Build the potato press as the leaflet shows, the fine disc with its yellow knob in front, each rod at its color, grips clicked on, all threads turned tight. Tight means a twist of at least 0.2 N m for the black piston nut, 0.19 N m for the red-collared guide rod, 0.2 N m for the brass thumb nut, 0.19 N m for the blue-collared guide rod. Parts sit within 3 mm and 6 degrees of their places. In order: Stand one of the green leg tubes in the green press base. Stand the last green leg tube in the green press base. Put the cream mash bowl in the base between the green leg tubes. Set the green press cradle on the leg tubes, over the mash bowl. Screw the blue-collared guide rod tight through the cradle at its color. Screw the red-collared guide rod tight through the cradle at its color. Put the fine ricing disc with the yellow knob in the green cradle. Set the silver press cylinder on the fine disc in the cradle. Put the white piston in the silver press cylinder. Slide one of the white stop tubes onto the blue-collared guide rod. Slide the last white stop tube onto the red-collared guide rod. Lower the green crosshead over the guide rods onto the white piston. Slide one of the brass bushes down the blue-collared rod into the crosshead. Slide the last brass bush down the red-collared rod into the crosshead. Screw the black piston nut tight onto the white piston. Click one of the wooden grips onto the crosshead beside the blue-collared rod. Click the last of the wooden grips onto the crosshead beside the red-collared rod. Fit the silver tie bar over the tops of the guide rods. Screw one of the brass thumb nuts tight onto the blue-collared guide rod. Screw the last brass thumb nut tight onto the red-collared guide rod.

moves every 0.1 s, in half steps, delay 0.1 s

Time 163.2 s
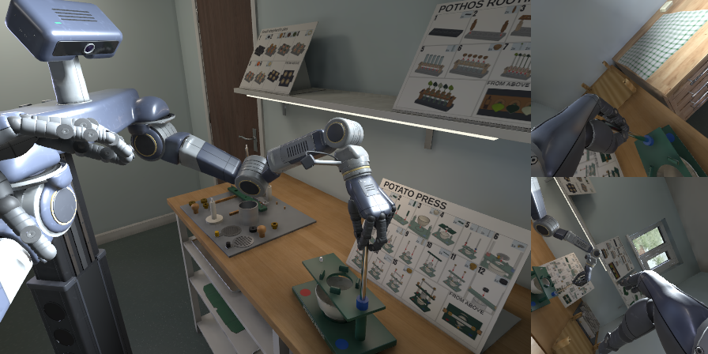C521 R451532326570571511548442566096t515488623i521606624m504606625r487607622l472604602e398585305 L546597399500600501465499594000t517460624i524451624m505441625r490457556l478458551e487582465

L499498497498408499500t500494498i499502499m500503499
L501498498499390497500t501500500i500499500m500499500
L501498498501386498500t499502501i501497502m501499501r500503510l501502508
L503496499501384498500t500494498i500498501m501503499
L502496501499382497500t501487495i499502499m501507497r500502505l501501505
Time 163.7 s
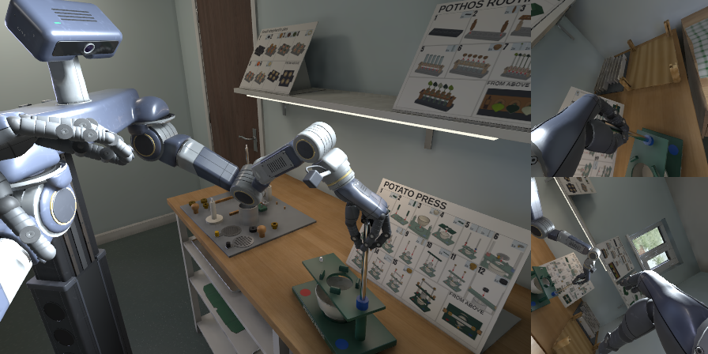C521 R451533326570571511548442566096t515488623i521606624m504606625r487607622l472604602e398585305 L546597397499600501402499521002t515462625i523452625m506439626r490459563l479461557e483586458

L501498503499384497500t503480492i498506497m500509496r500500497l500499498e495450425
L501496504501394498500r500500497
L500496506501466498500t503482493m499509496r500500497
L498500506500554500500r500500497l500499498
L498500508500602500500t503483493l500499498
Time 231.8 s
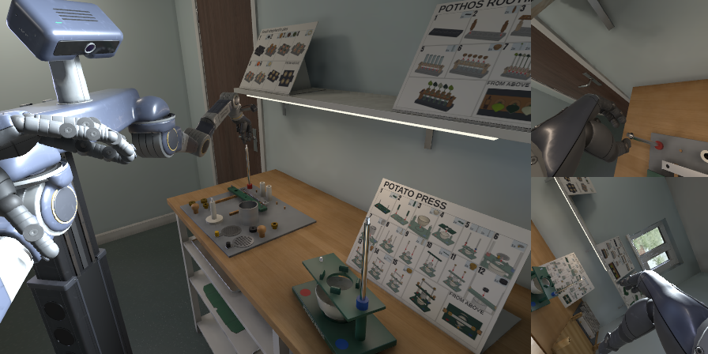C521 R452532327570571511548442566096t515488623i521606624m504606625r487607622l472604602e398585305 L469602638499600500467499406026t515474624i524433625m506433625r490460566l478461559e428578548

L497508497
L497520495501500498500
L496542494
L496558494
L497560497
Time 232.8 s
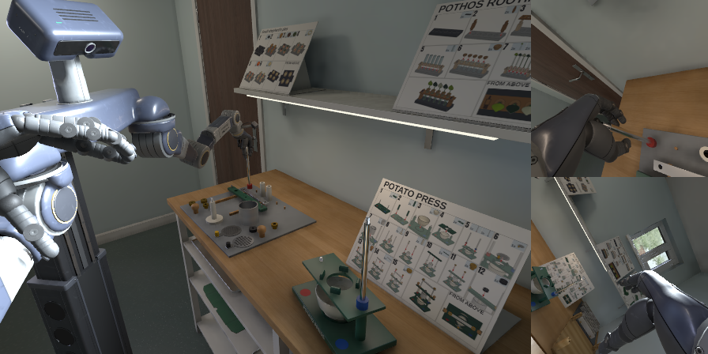C521 R452532327570571511548442566096t515488623i521606624m504606625r487607622l472604602e398585305 L469622637500600500467500406026t515474624i524433625m506433625r490460566l478461559e427588544

L498508499
hold
hold
Lt500497500i500503500m500503500
Lt500496500i500505500m500504500
Lt500496500i500505500m500504500
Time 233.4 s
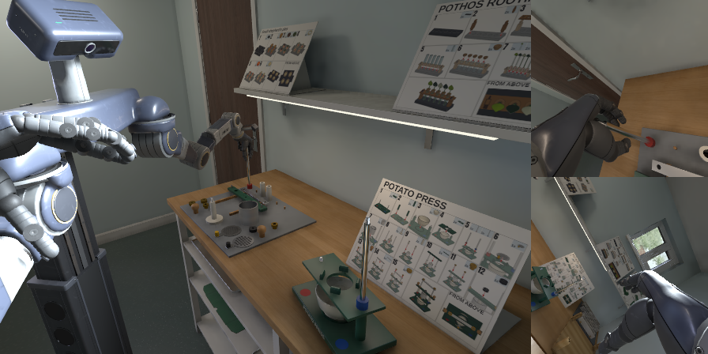C521 R452532327570571511548442566096t515488623i521606624m504606625r487607622l472604602e398585305 L469623637500600500467500406021t515472624i524436625m506435625r490460566l478461559e427589544

Lt500496500i500505500m500504500
Lt500496500i500505500m500504500
Li500505500m500504500
Lt500496500i500506500m500505500
Lt499496500i500506500m500505500
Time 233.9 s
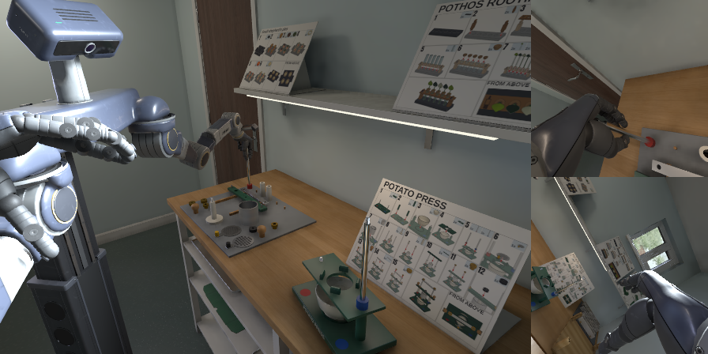C521 R452532327570571511548442566096t515488623i521606624m504606625r487607622l472604602e398585305 L469623637500600500467500406009t516466624i524443626m506441625r490460566l478461559e427589544

Lt499496500i500506500m500505500
L496498499t500501500i500501499m500502500
Lt501495498i499503498m500502498
Lt501489496i498504497m500504497r500499498l501499498
L498498499t502484495i498506498m500505497r500500497
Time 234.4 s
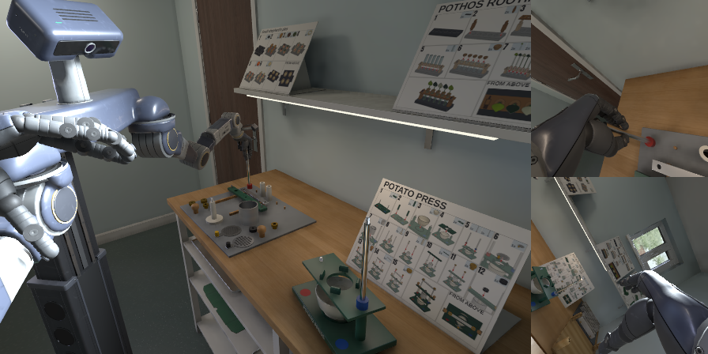C521 R452532327570571511548442566096t515488623i521606624m504606625r487607622l472604602e398585305 L469623637500600500467500406004t515465624i524447625m506444625r490460565l478461559e427589544

L498492499r500500497l501499497
L498484499t501487496i499507498m499506498r500500497e492492504
L498470499m499507497r500500497l500500498
L496462499r500500497l500500498
L497464497r500500497l500500498
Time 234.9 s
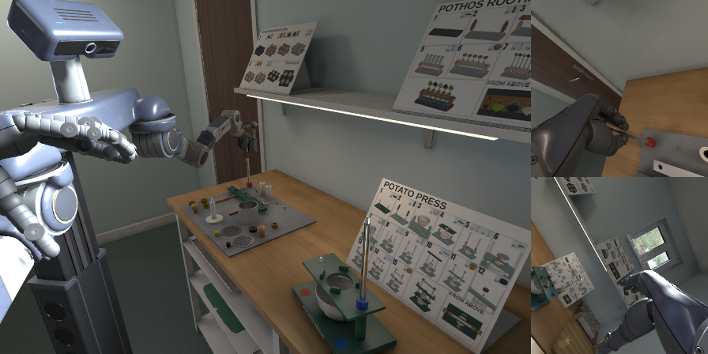C521 R452532327570571511548442566096t515488623i521606624m504606625r487607622l472604602e398585305 L469618637500600500467500406002t515463624i524448625m506444625r490460561l479460555e426587545

L497476497
L498486499i498505498r500499497l500499498
L498492499
hold
Lr500499499l500499498
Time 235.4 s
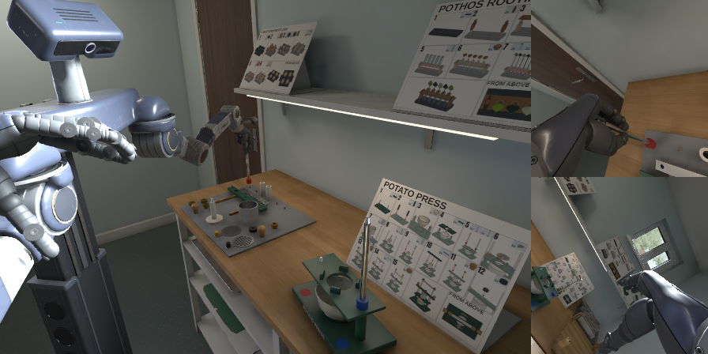C521 R452532327570571511548442566096t515488623i521606624m504606625r487607622l472604602e398585305 L469615637500600500467500406002t515463624i524448625m506444625r490459557l478459552e426585545

hold
hold
L497496497r499498499
L497496495
hold
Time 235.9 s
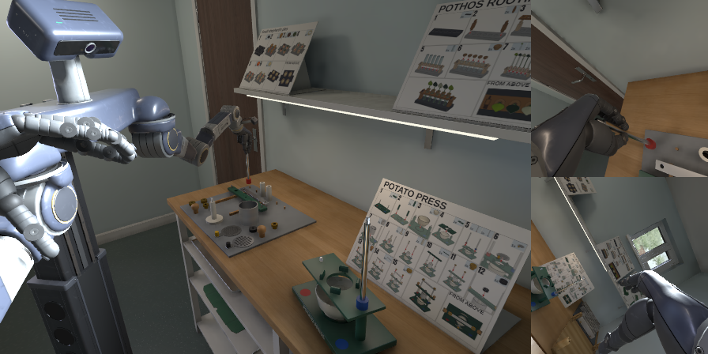C521 R452532327570571511548442566096t515488623i521606624m504606625r487607622l472604602e398585305 L469615636500600500467500406002t515463624i524448625m506444625r490457556l478458551e426586545

L497496497
hold
hold
L497484495
L501472490500502500500
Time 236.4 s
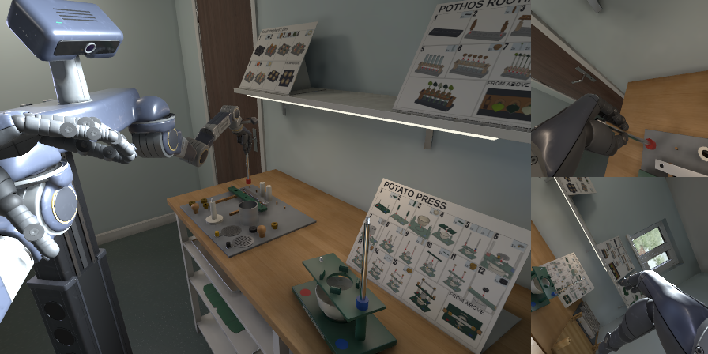C521 R452532327570571511548442566096t515488623i521606624m504606625r487607622l472604602e398585305 L469615636500600500467500406002t515463624i524448625m506444625r490457556l478458551e426586545

L509456471500504500500
L521446450500506500500
L527448429500510500500
L535454413501512498500
L537460405500512500500
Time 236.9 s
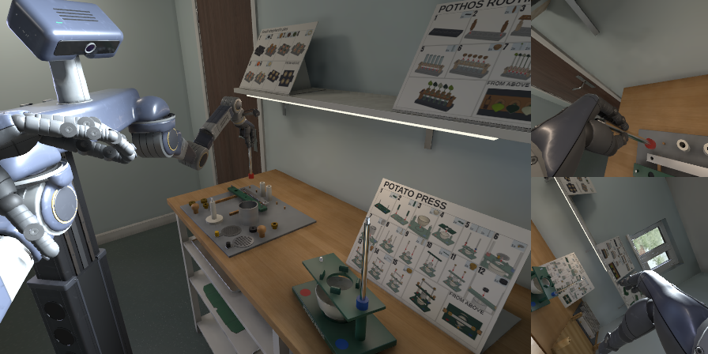C521 R452532327570571511548442566096t515488623i521606624m504606625r487607622l472604602e398585305 L476602621500600501460501408002t515463624i524448625m506444625r490457556l478458551e426591543

L539468401500512500500e503526484
L539474399500514500500e503524484
L539476399498514499500e511522485
L539478399498512499500e517518487
L537480399497512501500e517516487
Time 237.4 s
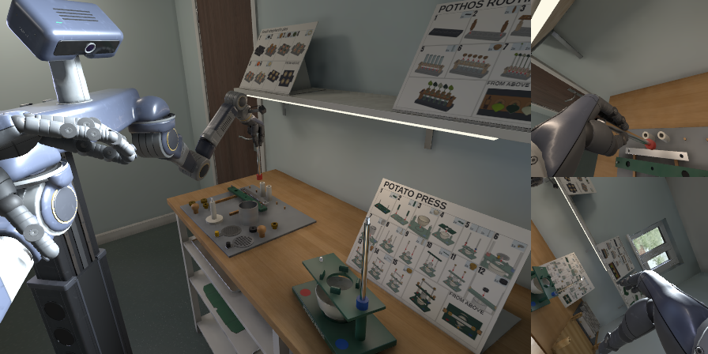C521 R452532327570571511548442566096t515488623i521606624m504606625r487607622l472604602e398585305 L487595594501600502450502413002t515463624i524448625m506444625r490457556l478458551e428598538

L537482399498512499500e521512486
L538484397498512499500e524512485
L536486396500512500500e527508488
L536486398500512500500m500508496e529506488
L534488397497512501500e533502488
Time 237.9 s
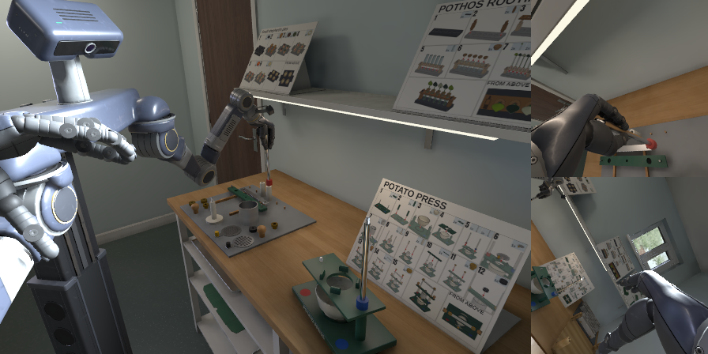C521 R452532327570571511548442566096t515488623i521606624m504606625r487607622l472604602e398585305 L496592569501600503442503419002t515463624i524448625m506444625r490457556l478458551e433601535

L534488397497512501500e538500487
L534488397500512500500e540498488
L534486395500510500500e524478510
L532488397498510499500e505450535
L529490398498510499500e505436542
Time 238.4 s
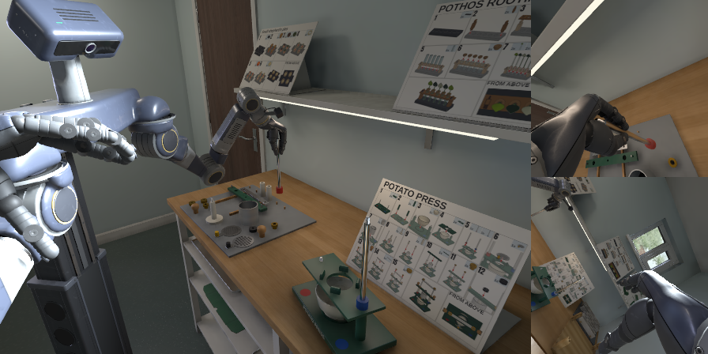C521 R452532327570571511548442566096t515488623i521606624m504606625r487607622l472604602e398585305 L507588537502600503432503426002t515463624i524448625m506444625r490457556l478458551e441597535

L527492399498510499500e520432534
L527492397498512499500e535432522
L528492396498512499500e550434508
L528492396498510499500e560436497
L525494397500508500500e566440486
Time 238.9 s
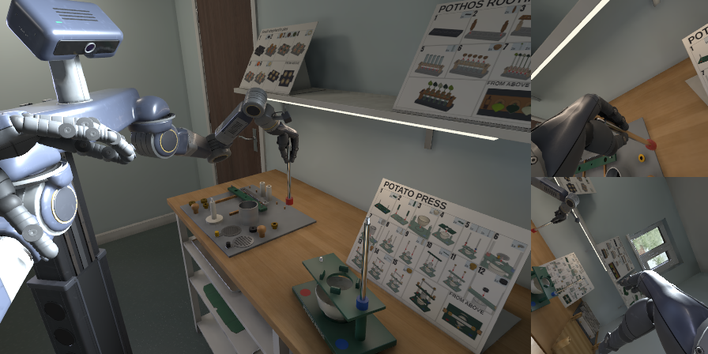C521 R452532327570571511548442566096t515488623i521606624m504606625r487607622l472604602e398585305 L516587509502600502425503434002t515463624i524448625m506444625r490457556l478458551e452579540

L524494396500510500500e569444474
L522494396498510499500e571446464
L522496396498508499500e567438461
L522496396498508499500e562424457
Re500500500 L522498396500508500500e559418448
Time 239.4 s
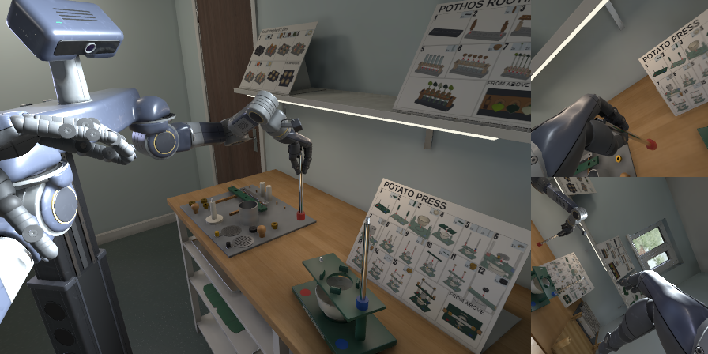C521 R452532327570571511548442566096t515488623i521606624m504606625r487607622l472604602e398585305 L523586479502600502420503440002t515463624i524448625m506444625r490457556l478458551e471561530

L521500397500508500500e553418440
L521500397499508497500e548424431
L518502399499506497500e542428423
L517504403500506500500e535432419
L514506420e529466430
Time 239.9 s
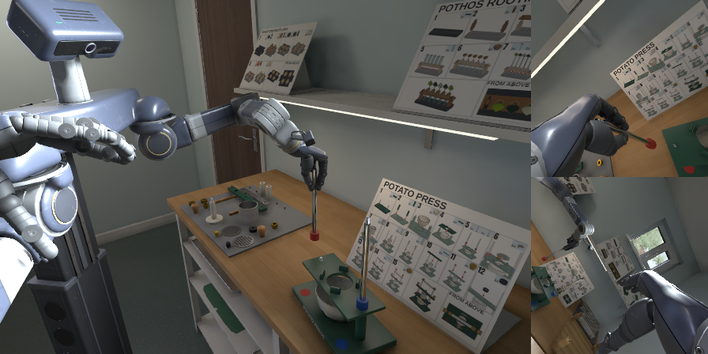C521 R452533326570571511548442566096t515488623i521606624m504606625r487607622l472604602e397585305 L529588450503600503416504445002t515463624i524448625m506444625r490457556l478458551e483540510

L510508442498502499500e522492444
L504516468498502499500
L499518489
L497510501
hold
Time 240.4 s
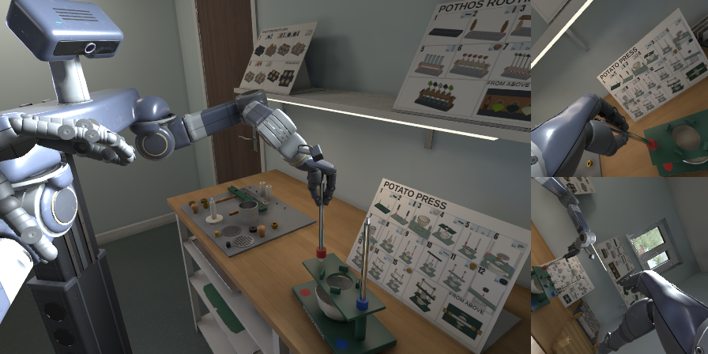C521 R452533326570571511548442566096t515488623i521606624m504606625r487607622l472604602e397585305 L530592441503600502416503446002t515463624i524448625m506444625r490457556l478458551e487540502

hold
hold
hold
hold
L498498506
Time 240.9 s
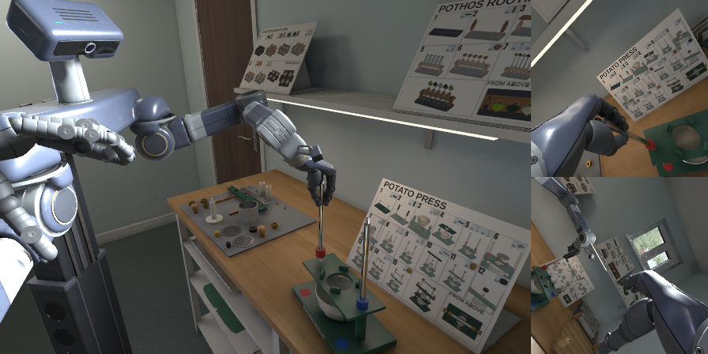C521 R452533326570571511548442566096t515488623i521606624m504606625r487607622l472604602e397585305 L530592441503600502416504446002t515463624i524448625m506444625r490457556l478458551e487540502

L500498506
L498498506
hold
hold
hold
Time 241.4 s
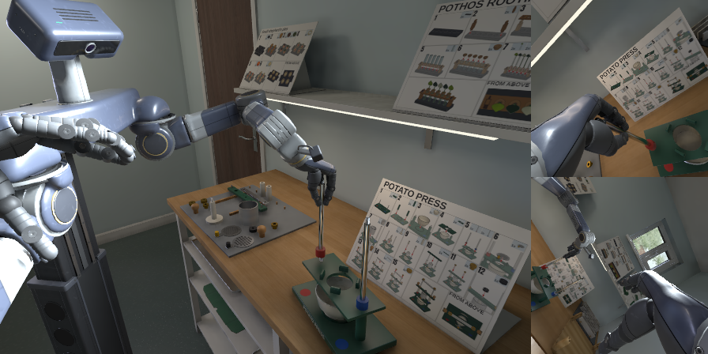C521 R452533326570571511548442566096t515488623i521606624m504606625r487607622l472604602e397585305 L531592442503600502416504446002t515463624i524448625m506444625r490457556l478458551e487540503

Lt500489496i499504498m500509495e503512497
Le507540498
Le510562495
L499498502e511574493
Le508570490
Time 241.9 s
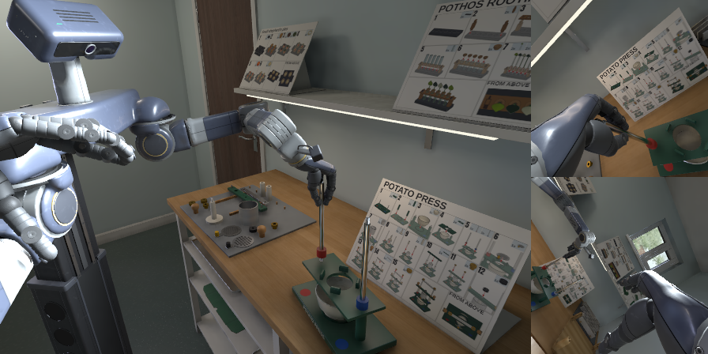C521 R452532326570571511548442566096t515488623i521606624m504606625r487607622l472604602e397585305 L531592442503600502416503446003t515464624i524448625m507444625r490457556l478458551e489553502

Le503566484
Le502560482
hold
hold
L497496503
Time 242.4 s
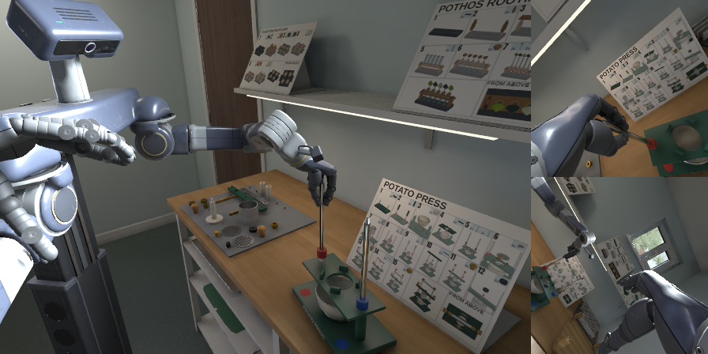C521 R452533326570571511548442566096t515488623i521606624m504606625r487607622l472604602e397585305 L531592442503600502416503446003t515464624i524448625m507444625r490457556l478458551e489564499

hold
hold
L497500503
L496504505e499490508
L498506506e499486510
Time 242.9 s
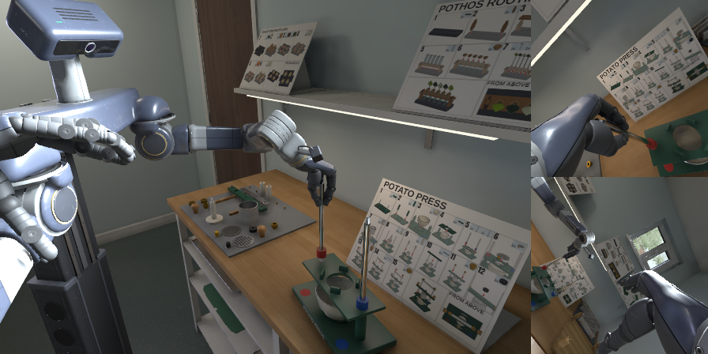C521 R452533326570571511548442566096t515488623i521606624m504606625r487607622l472604602e397585305 L531593442503600502416503446003t515464624i524448625m507444625r490457556l478458551e489564499

L498504506e498490506
L498504506e498490506
L496506505e499484508
L497504503t501488496i499503499e500482506
L497506501e500490500
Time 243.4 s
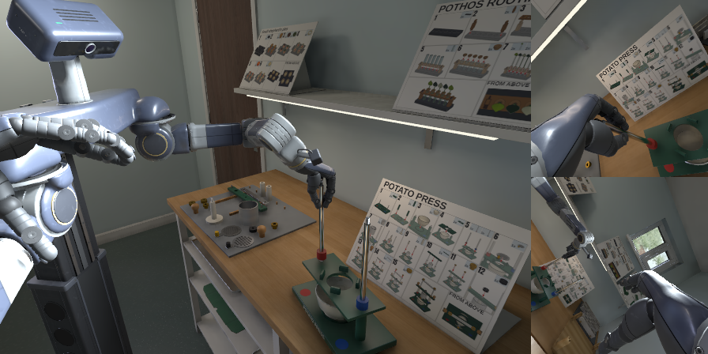C521 R451533326570571511548442566096t515488623i521606624m504606625r487607622l472604602e397586305 L530594443503600502416504446003t515464624i524448625m507444625r490457556l478458551e488559502

L498508499502500501500e501490496
L498510499e502490494
Le501496496
L497510501
hold
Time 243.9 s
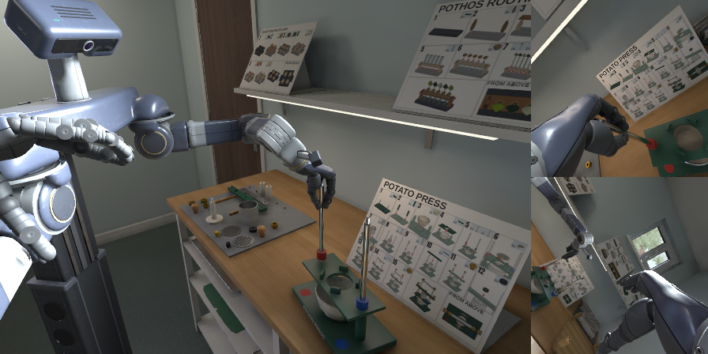C521 R451533326570571511548442566096t515488623i521606624m504606625r487607622l472604602e397585305 L530594442504600503416505446003t515463624i524448625m507444624r490457556l478458551e489557502

hold
L499504504e501490503
L497498503e499480502
L497492503e499482504
L497488501e499482502
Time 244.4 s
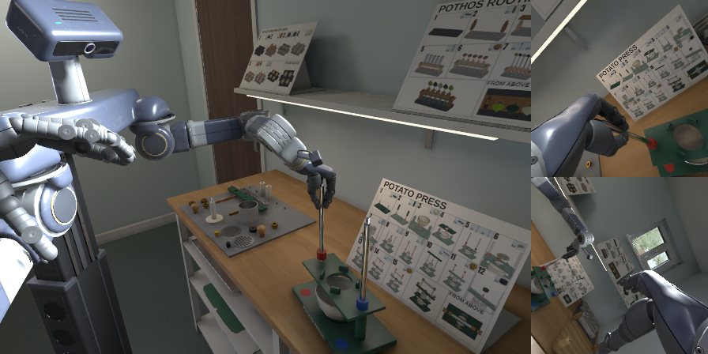C521 R452532326570571511548442566096t515488623i521606624m504606625r487607622l472604602e397585305 L530594442503600503416504446003t515463624i524447625m507444625r490457556l478458551e489553502

L497488501e499486502
Le500494500
L497496503
hold
hold
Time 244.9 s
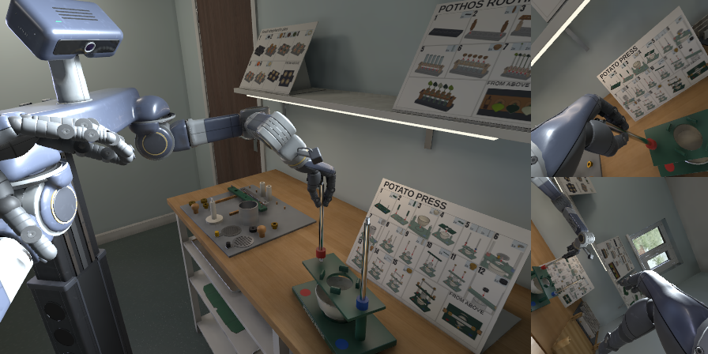C521 R452532326570571511548442566096t515488623i521606624m504606625r487607622l472604602e397585305 L530593442503600503416504446003t515463624i524447625m507444625r490457556l478458551e488552502

L497500503e499494504
L496504505e497484501
L496504505e497482501
L497502503e499490504
L497504503e499490502
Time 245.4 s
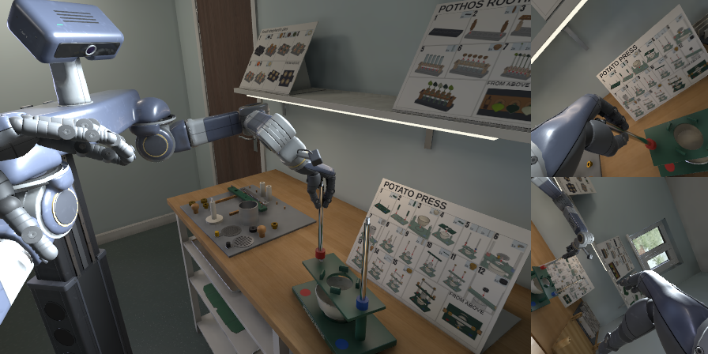C521 R452532326570571511548442566096t515488623i521606624m504606625r487607622l472604602e397585305 L530594442503600503416504446003t515463624i524447625m507444625r490457556l478458551e488549503

L497508503e499484497
L499506502502500501500e499484496
L500508500e501486492
hold
L499508502
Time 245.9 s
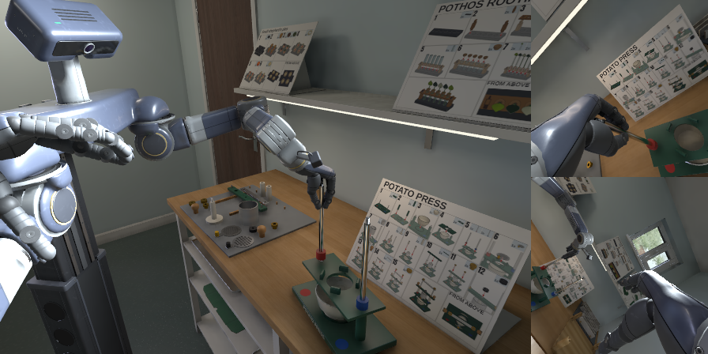C521 R451533326570571511548442566096t515488623i521606624m504606625r487607622l472604602e397585305 L530594442503600504416505446003t515463624i524448625m507444624r490457556l478458551e488545502

hold
hold
L497502503
L497496503
L497492501
L497488501
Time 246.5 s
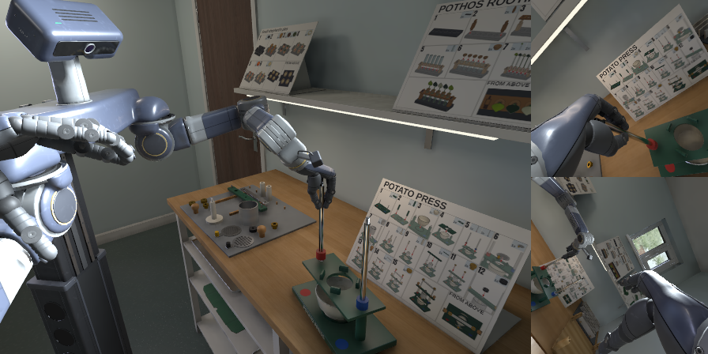C521 R452533326570571511548442566096t515488623i521606624m504606625r487607622l472604602e397585305 L531594442503600504416504446003t515463624i524447625m507444624r490457556l478458551e488544502

L497488503
hold
hold
hold
L498502499
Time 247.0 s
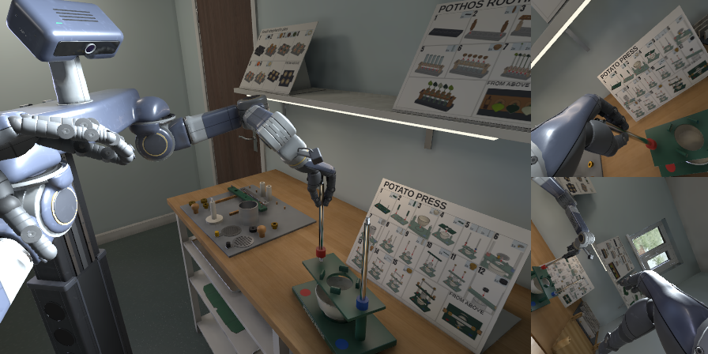C521 R452532326570571511548442566096t515488623i521606624m504606625r487607622l472604602e397585305 L530593442503600504416504446003t515463624i524447625m507444624r490457556l478458551e488544502

L499504497
L498504499
L497504501
L497504503
L497504503
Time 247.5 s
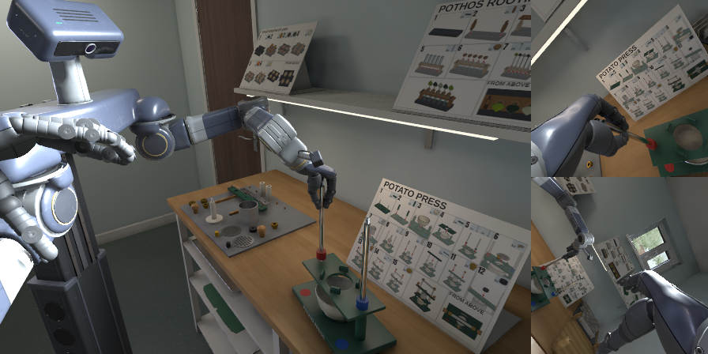C521 R452533326570571511548442566096t515488623i521606624m504606625r487607622l472604602e397585305 L531594442503600504416504446003t515463624i524447625m507444624r490457556l478458551e488545502

L497504503
L497504503
hold
hold
hold
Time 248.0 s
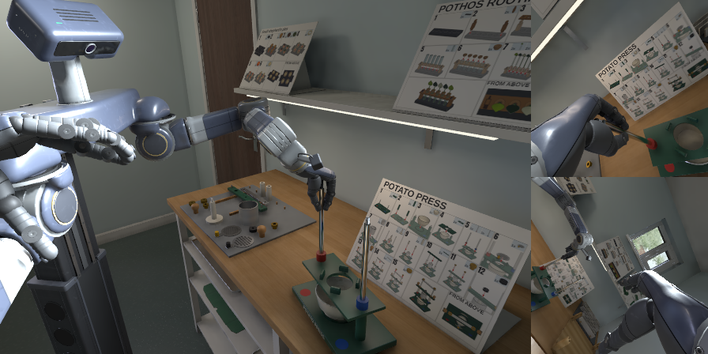C521 R452532326570571511548442566096t515488623i521606624m504606625r487607622l472604602e397585305 L530596442503600504416505446003t515463624i524447625m507444625r490457556l478458551e488546502

hold
hold
L496498499
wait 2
L496500499498550499500t502482493i498506498m499512493e481496546
L496500499497600501500t503480492m499513493
L496500501498612499500e444518606
L496500501498608499500i498507497e444520589
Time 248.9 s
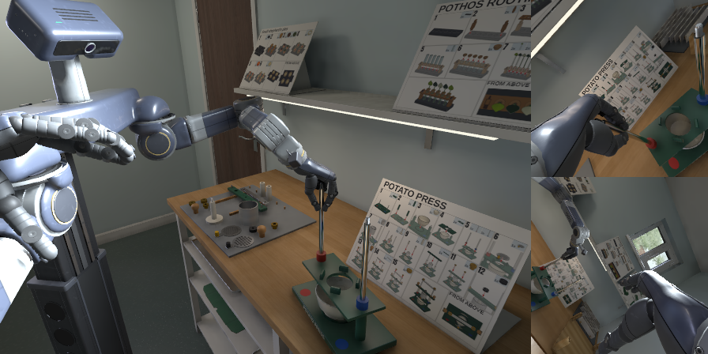C521 R452532327570571511548442566096t515488623i521606624m504606625r487607622l472604602e397585305 L530596442504600502400504501002t516463624i524447625m507444625r490457556l478458551e480547518

L496500499498598499500e450520568
L497500497498586499500t501480492
L496500499498582499500m498513493
L496498499498582499500
L496498499500580500500
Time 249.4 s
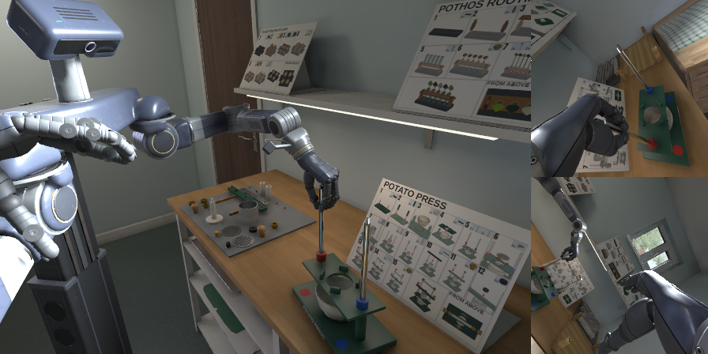C521 R452532327570571511548442566096t515488623i521606624m504606625r487607622l472604602e397585305 L530596442504600498435504575002t517463624i523447625m506445624r490457556l478458551e471556530

L498500499500580500500e517536480
L496500499500586500500e528524467
L496498499500592500500t498480491m500510494
L497498497500600500500e550506430
L497500497500610500500t496481492m500509495
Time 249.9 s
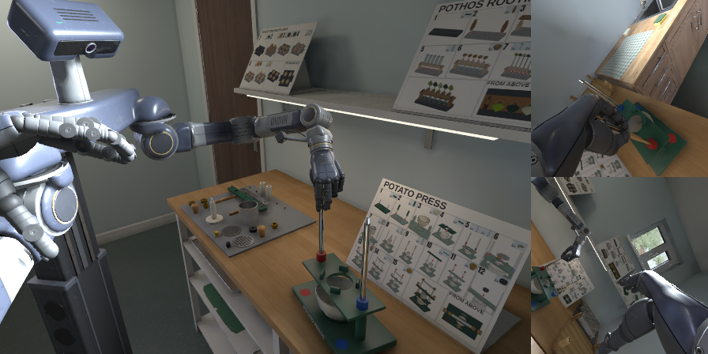C521 R452532327570571511548442566096t515488623i521606624m504606625r487607622l472604602e397585305 L530596443501600495503505600001t520462623i524446625m506447624r490457556l478458551e477563523

L497500497501562503500t497490497i499504499m500505498
L495498496503470505500t499500500i500501500m499500500e489496520
L494498498505410504500t500501500i500499500m500498500
L494498500505396504500t500501499i500497500m500496500e451486572
L496498499503400503500t500501499i500496500m500496500e455456561
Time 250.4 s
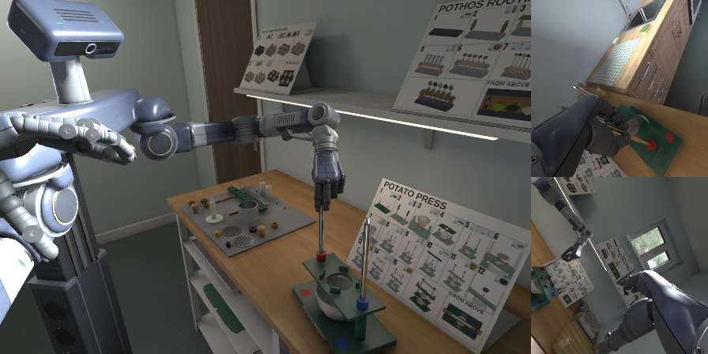C521 R451532327570571511548442566096t515488623i521606624m504606625r487607622l472604602e397585305 L530596442499600497487503599006t519466624i524445625m505445624r490457556l478458551e477560523

L498500499501408503500
L497500501501416503500e479436520
L497498501502420501500i500496500r500501502l500501501
L497498501502422501500t498500501m501498501r500502504l500501503e501446490
L497498501501422503500t497501501r501503505l501502506e517490480
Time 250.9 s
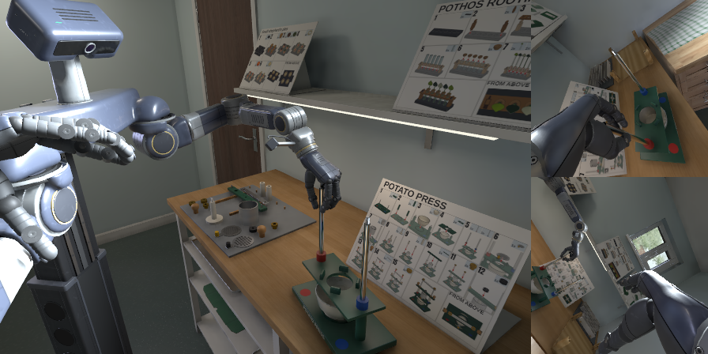C521 R452532326570571511548442566096t515488623i521606624m504606625r487607622l472604602e397585305 L530596442499600498419501559011t519467623i524440626m505441624r490458558l478459552e472544528

L498500499501416503500t496498501i500506500m501503501r500502509l501502508e537536466
L500500500502404501500t497496501i500506500m500499501r500501507e553546440
L499500502502392501500t499495500i500506500m500499500
L497500501504386501500t500494500i500506500
L497498501504412499500t500497499i500502499m500503499
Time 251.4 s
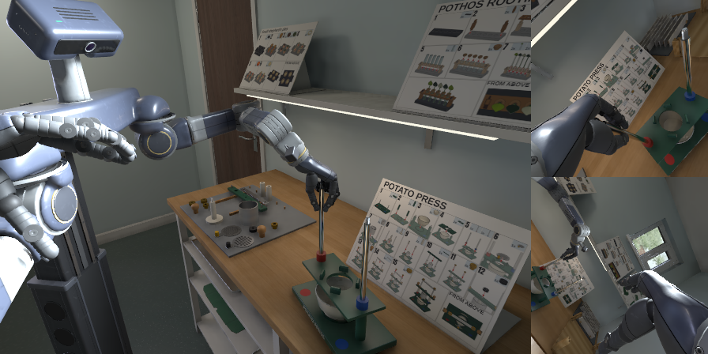C521 R452532327570571511548442566096t515488623i521606624m504606625r487607622l472604602e397585305 L530596442500600498405499470006t515464625i524446626m506440625r490460566l479461560e484549511

L498500499503500499500t501489496i498505497m500507498r500499498l500500498
L497502503502578501500t502482493i498507496m499511496r500500497
L495502509501604503500t502482493m499511495r500500497l501500497
L496500507499602502500t501481492i499506497m500511494r500500497e451526572
L499500504498596499500t499482492m500512495r500500497l501499497
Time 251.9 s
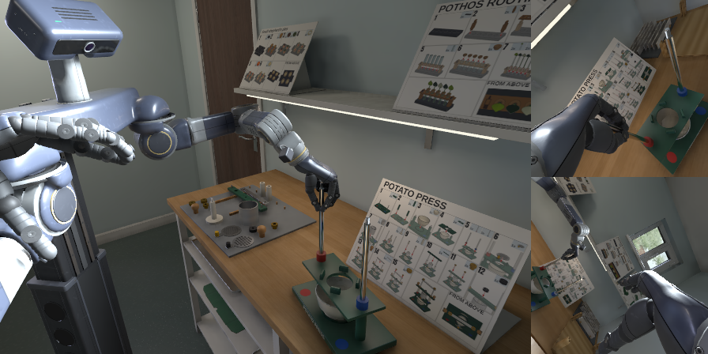C521 R451532327570571511548442566096t515488623i521606624m504606625r487607622l472604602e397585305 L530596442499600500403499524000t519459624i524450624m506442625r490460563l479461557e478553522

L499500502498590499500t497482492i498507497r500500497
L499498502498586499500r500500497l500500498
L501498503498588499500r500499497l500500498
L501500503497590501500
L501500503499592502500t496481492m500510495r500499498l500499498e526524464
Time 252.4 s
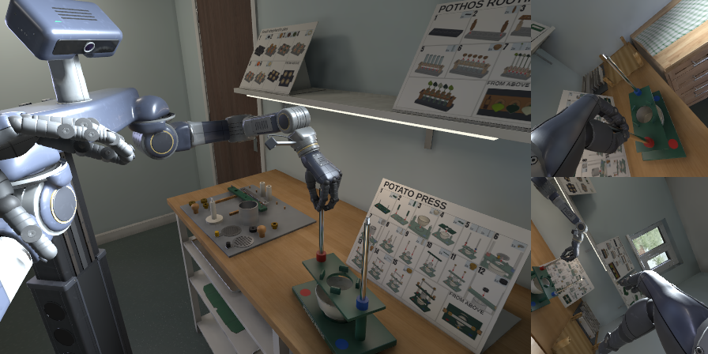C521 R451532327570571511548442566096t515488623i521606624m504606625r487607622l472604602e397585305 L530596442500600500453500589000t519460624i524450624m506443625r490459558l479460553e474564526

L502500501500598500500
L502500501500604500500
L503500499499610502500t494481492r500499499l500499499e553478416
L501498496497578501500t496488495i498504498m500506497
L501498496497490501500t499498500i500501500m500501500r500500501l500501500e498492508
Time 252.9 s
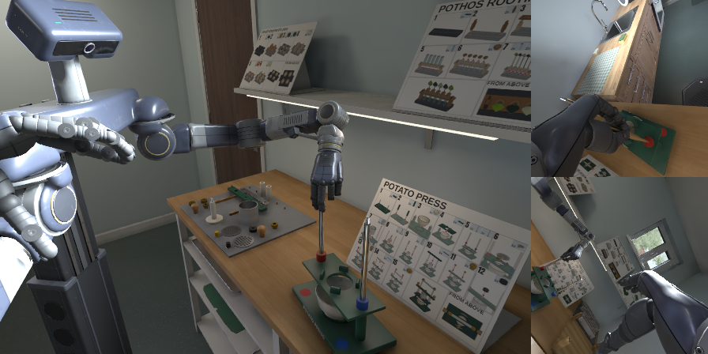C521 R452532327570571511548442566096t515488623i521606624m504606625r487607622l472604602e398585305 L530596443500600500539500592000t520460624i523450624m506443625r490458557l478458551e485563510

L499498496499418502500t500501500i500499500m500499500r500501501l500501501
L499498497500396500500t499502500i501497500m500497500e453502573
L499498497500398500500t499502499i500496500m500497499
L499498497498404499500t500502499i500496500m500497500e465470548
L499498497498410499500i500497500m500499500
